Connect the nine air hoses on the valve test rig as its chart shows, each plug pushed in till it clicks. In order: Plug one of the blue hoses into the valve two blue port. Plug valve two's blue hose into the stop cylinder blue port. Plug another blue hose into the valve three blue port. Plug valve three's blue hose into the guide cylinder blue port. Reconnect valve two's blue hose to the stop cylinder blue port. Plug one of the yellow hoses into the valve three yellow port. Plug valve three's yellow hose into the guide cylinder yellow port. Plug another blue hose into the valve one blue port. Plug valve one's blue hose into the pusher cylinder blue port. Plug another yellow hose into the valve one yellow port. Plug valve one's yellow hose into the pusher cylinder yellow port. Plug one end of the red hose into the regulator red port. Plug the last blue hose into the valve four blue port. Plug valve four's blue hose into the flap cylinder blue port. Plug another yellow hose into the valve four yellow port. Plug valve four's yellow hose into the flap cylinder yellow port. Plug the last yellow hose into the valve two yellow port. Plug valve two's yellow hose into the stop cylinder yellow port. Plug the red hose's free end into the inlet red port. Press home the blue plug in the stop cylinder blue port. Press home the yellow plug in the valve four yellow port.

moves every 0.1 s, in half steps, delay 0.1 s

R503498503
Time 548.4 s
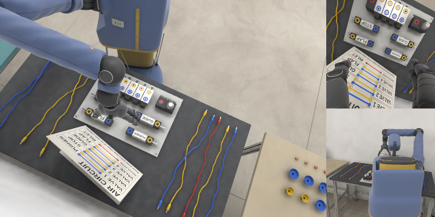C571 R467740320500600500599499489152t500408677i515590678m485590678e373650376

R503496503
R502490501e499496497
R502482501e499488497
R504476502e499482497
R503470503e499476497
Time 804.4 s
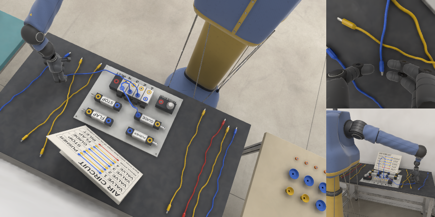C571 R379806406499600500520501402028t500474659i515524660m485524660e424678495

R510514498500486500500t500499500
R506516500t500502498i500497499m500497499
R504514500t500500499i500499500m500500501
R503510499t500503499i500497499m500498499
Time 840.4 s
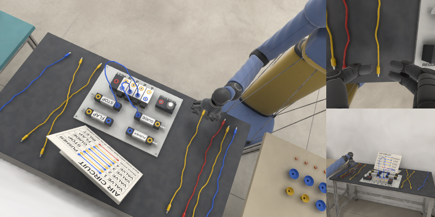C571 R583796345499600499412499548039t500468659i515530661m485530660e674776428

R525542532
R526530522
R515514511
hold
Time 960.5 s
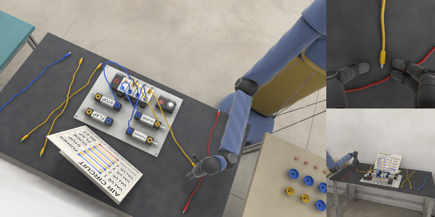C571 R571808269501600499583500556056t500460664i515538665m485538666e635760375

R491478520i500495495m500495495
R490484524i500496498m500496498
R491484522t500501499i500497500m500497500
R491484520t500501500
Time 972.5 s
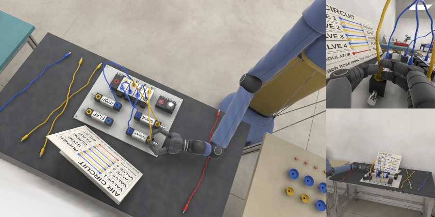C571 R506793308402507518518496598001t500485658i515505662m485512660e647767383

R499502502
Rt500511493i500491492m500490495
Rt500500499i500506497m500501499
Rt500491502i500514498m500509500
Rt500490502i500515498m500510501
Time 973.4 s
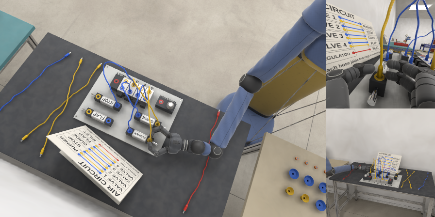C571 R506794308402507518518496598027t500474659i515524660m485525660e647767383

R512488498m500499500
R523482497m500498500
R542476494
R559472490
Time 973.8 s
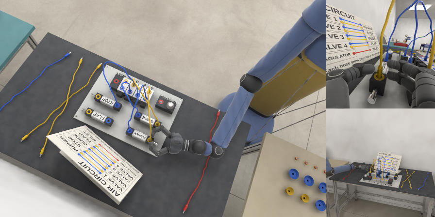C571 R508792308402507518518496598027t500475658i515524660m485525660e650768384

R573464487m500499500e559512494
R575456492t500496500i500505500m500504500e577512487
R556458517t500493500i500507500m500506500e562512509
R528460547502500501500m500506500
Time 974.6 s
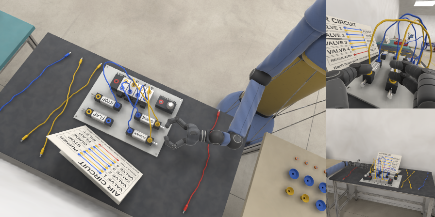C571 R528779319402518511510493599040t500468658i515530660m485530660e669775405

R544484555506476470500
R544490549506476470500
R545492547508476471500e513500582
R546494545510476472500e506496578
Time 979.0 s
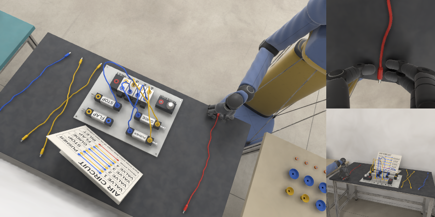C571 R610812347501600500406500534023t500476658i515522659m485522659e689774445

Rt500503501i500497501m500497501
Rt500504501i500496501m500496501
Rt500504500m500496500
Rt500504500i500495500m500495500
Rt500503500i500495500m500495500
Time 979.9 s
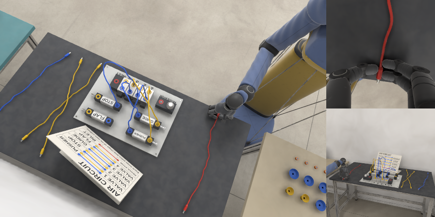C571 R610812347501600500406500534008t500483659i515512660m485514660e689774445

Ri500495500
Ri500495500
Ri500495500
Ri500495500
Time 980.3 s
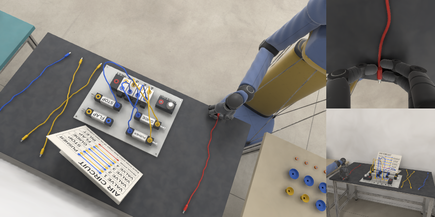C571 R610812347500600500406500534008t500481658i515507660m485516660e689774445

Rt500502500i500499500m500499500
Rt500506498i500498498m500497499
Rt500509496i500496497m500494497
Rt500509496i500495497m500493497
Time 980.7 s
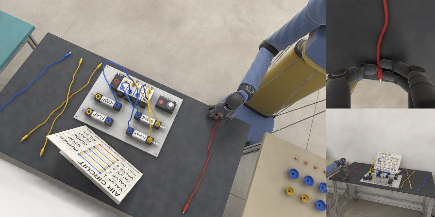C571 R610812347500600500406500534005t500483658i515506660m485515660e689774445

Ri500494497
hold
hold
R504494502t500507497
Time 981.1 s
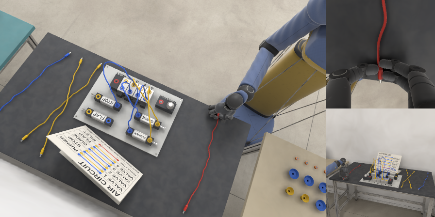C571 R610812347500600500406500534004t500484658i515506660m485515660e689774445

R504490502t500512494i500491495m500490496
R504482502t500514492i500488493m500487494
R501476503t500511494i500491494m500490495
R495466517499500502500t500507497i500493497m500492497
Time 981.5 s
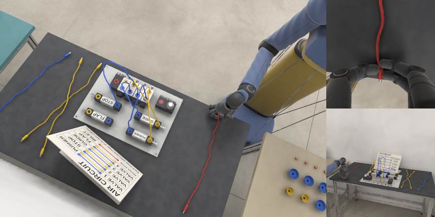C571 R610809347500600500406500534003t500485657i515506660m485515660e688774445

R487458536498502504500t500509496i500492496m500491496
R478456543491510511500t500511495i500490494m500489495
R472460540485518520500t500513493i500488492m500487494
R468464534483524525500t500514492i500486491m500486493
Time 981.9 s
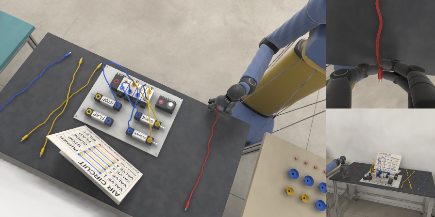C571 R605801354493600495409496540003t500486658i515507661m485515661e692772451

R466468529480526526500t500515491i500485490m500484492
R466474525480526526500t500516490i500484490m500484491
R467476521482526527500
R465476520482526527500m500484491
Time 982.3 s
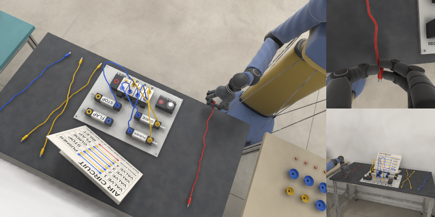C571 R597796360474595485419487558002t500486657i515506661m485515660e698769461

R464478518480524526500
R466480514479524528500
R467482512481524529500
R466484514481524529500e478474562
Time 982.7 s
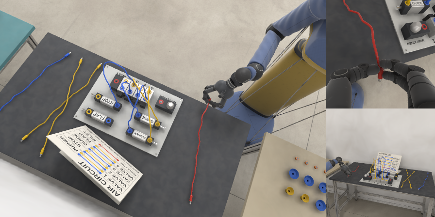C571 R588792363453586479434482573001t500486657i515506661m485515661e693763477

R465486511479524528500e547498496
R471486507479524528500
R468484508483524530500
R465486507480524531500
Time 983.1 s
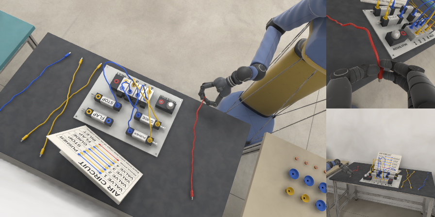C571 R580788366435572478451482585001t500486657i515506662m485515661e702763475

R462488508480524531500
R459488509480522531500
R460490507483522530500
R459490504481522529500e515508476
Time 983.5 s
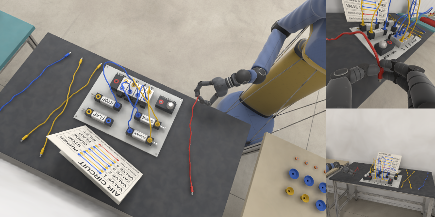C571 R571786368418554481468485594001t500487656i515506662m485515661e709763471

R457490504480524531500e507512468
R451490503480524531500
R447490502482524532500
R445490503483524530500
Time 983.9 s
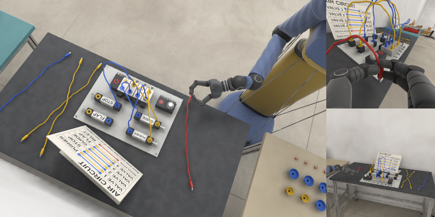C571 R560783369407534490487494599001t500487657i515506662m485514660e709766463

R439490500482524527500
R429490498482526527500
R419492496485528526500e451530405
R406496491492528525500e430530392
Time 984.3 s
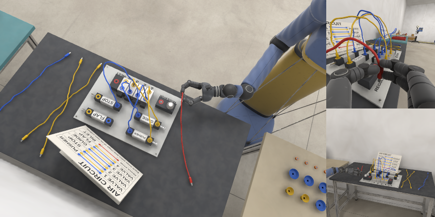C571 R545781370401515504505505600001t500487657i515506662m485514660e703772447

R397500487498526521500e416528386
R406508482501518513500e420518406
R424512479e431510436
R448514480500502500500e451504462
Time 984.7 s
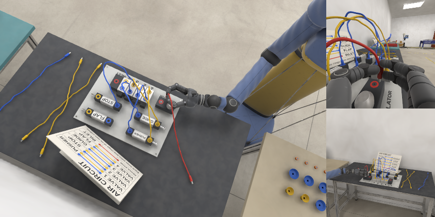C571 R525783367402504517518507598001t500487657i515506662m485514660e688776429

R468514482e466502473
R487508486e481500483
Re490500493
hold
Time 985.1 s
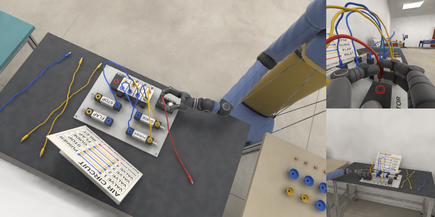C571 R520785364402505517518507598001t500487657i515506662m485514660e683776425

hold
hold
R504502500508500497500
R507508499515500495500
R509510499520500493500
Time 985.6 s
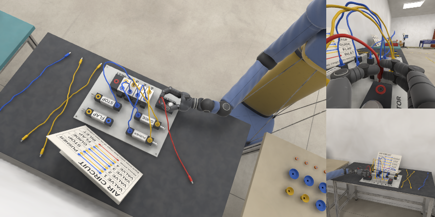C571 R521786364402506517518504598001t500487657i515506662m485514660e683776425

R507510499518500494500
R504510500510500496500
R504510500
R504510502
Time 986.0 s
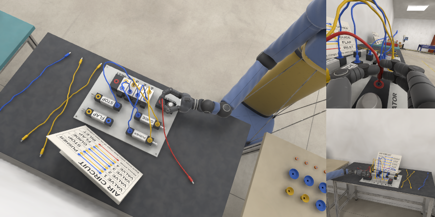C571 R522789363402508518518494598001t500487657i515506662m485514660e683776425

R502510501
R502510501
R503510499
R503514499
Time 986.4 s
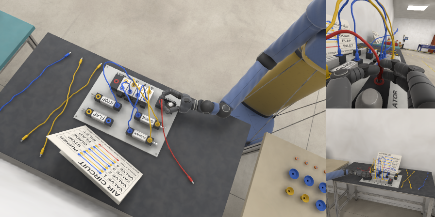C571 R522791363402508518518494598001t500487657i515506662m485514660e683776425

R502518501
R502518501
R504520502
R504520502
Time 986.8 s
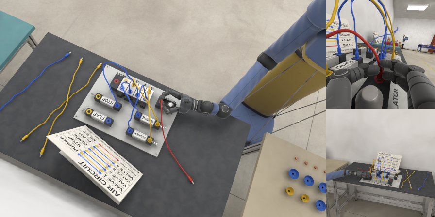C571 R522793363402508518518494598001t500487657i515506662m485514660e683776424

R502514501
hold
R502512501
R502506501e493500506
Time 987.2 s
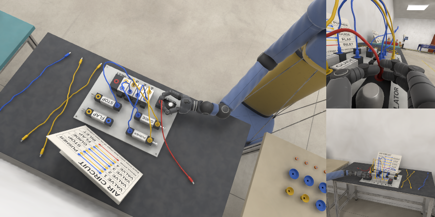C571 R522794363402508518518494598001t500487657i515506662m485514660e683776424

R502500501
R502496501502500501500
R502492501
hold
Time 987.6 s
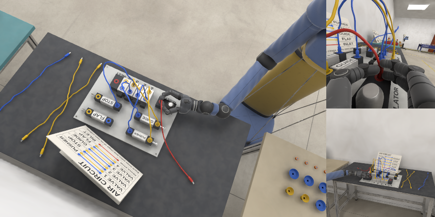C571 R522794363402508518518493598001t500487657i515506662m485514660e683776425

hold
R503498503
R501502503
hold
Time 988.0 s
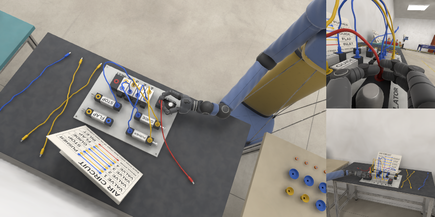C571 R522794363402508518518493598001t500487657i515506662m485514660e683776425

R502500501
Rt500510495i500491492m500490495
Rt500498500i500506497m500500498
Rt500490502i500513499m500508500
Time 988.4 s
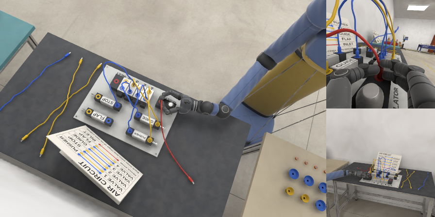C571 R522794363402508518518493598002t500486657i515508662m485514660e683776425

Rt500489502i500514498m500509500
Rt500490502i500512498m500508501
Rt500496500i500506499m500503500
Rt500499500i500501500
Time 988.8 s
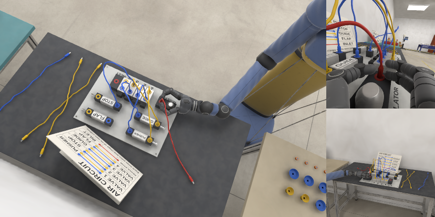C571 R521794363402508518518493598025t500475659i515523660m485523660e683776425

R506494500i500500501m500501500
R513490499m500501500
R523484497
R540478493
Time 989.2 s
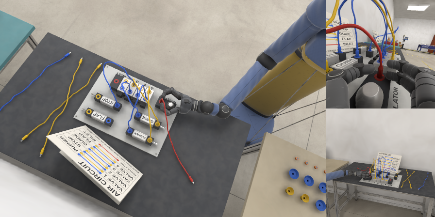C571 R523793363402508518518493598026t500475659i515524660m485524660e684776425

R556472491
R573464487e548498505
R578456490t500496500i500504500m500504500e550498510
R562454509501498503500t500493500i500507500m500507500e539496532
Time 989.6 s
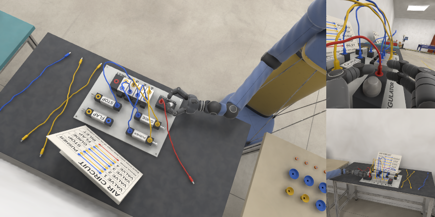C571 R535787361402508518517493598026t500475659i515524660m485524660e695776426

R536454537501494503500
R524458571503486503500
R524462597504480502500
R522470611503484499500e518460664
